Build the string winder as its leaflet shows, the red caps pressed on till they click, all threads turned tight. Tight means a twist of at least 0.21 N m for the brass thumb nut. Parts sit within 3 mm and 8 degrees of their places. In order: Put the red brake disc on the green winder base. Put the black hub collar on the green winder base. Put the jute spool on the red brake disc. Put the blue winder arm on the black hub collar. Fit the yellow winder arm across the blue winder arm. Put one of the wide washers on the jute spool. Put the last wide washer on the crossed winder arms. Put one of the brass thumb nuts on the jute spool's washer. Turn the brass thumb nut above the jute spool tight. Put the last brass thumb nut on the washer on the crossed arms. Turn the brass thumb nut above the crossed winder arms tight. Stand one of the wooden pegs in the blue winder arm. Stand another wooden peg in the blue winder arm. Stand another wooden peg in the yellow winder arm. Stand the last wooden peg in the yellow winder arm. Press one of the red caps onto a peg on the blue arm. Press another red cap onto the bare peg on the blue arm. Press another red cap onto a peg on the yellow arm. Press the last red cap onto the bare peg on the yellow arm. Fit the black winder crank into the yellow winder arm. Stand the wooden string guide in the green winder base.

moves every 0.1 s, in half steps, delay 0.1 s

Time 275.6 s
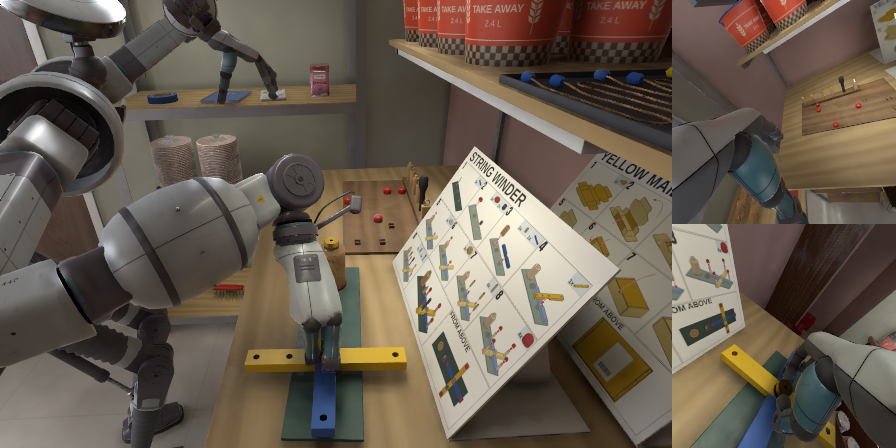C528 R497612355500600500517500401014t522533634i530581636m509555587e396574320 L441550530500600500409500459119t521514652i530370654m506370654e375504627

Rt486505500i512494500
Rt492506499i506494499
Rt499507499i500493498
Rt505509499i496492498
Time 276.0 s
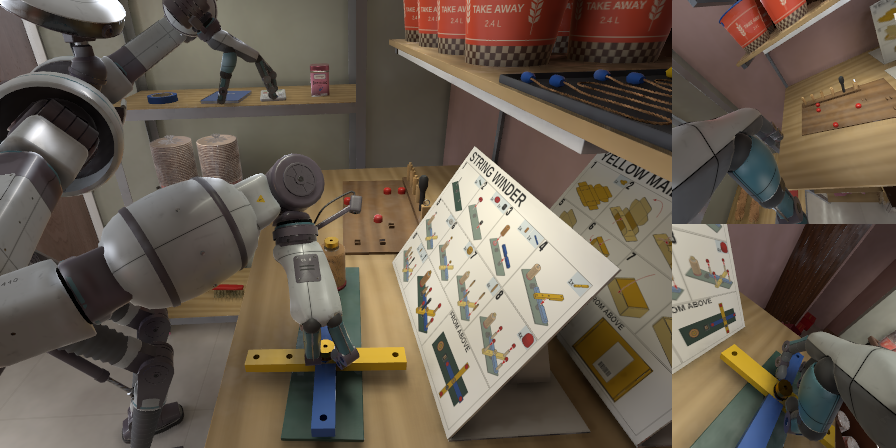C528 R497612355500600500517500401005t509539633i541574635m509555587e396574320 L441550530500600500409500459119t521514652i530370654m506370654e375504627

Rt506508499i495492498
Rt506505499i495494498
Rt506504499i495495498
Rt507503498i494496497
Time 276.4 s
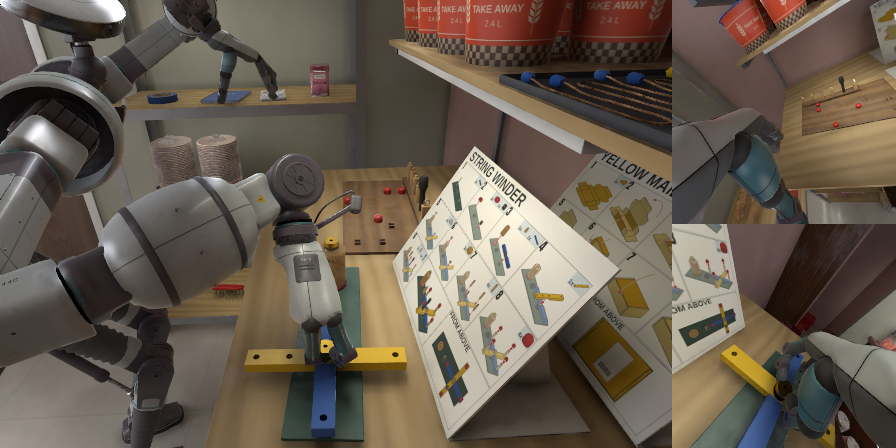C528 R497612355500600500517500401002t512541634i538572636m509555587e396574320 L441550530500600500409500459119t521514652i530370654m506370654e375504627

Rt508503498i494496497
Rt510503498i494496497
Rt510504498i494496497
Rt510505498i495495497
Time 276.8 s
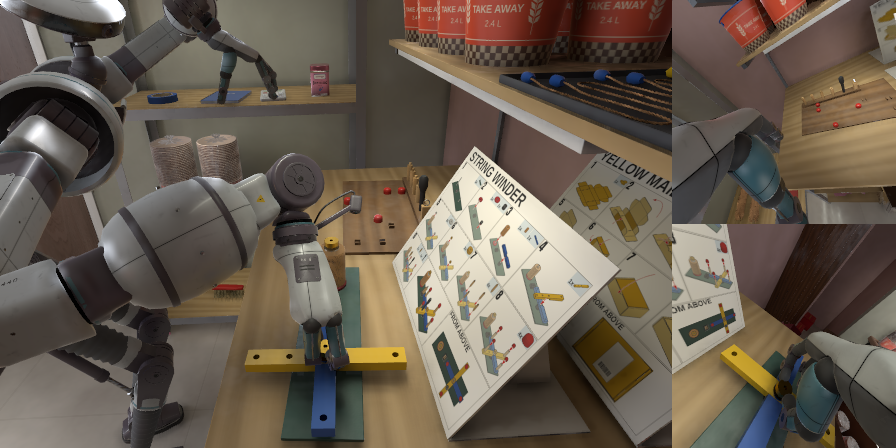C528 R497612355500600500517500401008t518537634i532576636m509555587e396574320 L441550530500600500409500459119t521514652i530370654m506370654e375504627

Ri496494497
Rt507506497i498494497
Rt503499499i498502499
Rt502498499i499505499
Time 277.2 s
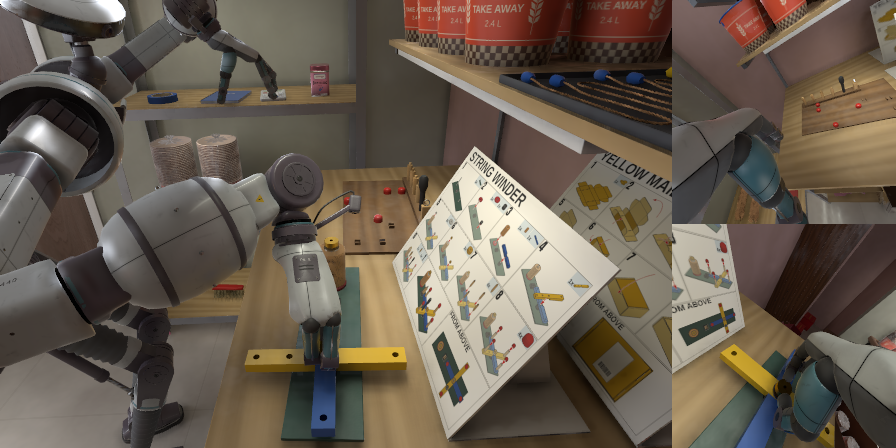C528 R497612355501600500517500401010t524535634i527577636m509555587e395574320 L441550530500600500409500459119t521514652i530370654m506370654e375504627

Rt499498499i501504499
Rt494499500i506502500
Rt488501500i511498500
Rt486504500i514495500
